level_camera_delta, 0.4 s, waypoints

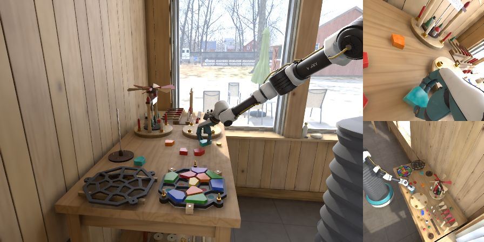R 125 463 1172, 0 100 0, -67 0 75, 37, tips 15 19 124, 24 72 125, 6 69 125, -10 40 63, -21 39 57. Base. Camera 489, 0 29 96, 100 0 0

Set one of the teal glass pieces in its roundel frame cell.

R500498498499499501485t501514498i499493499m500493498r500500496l500500497 B500500500
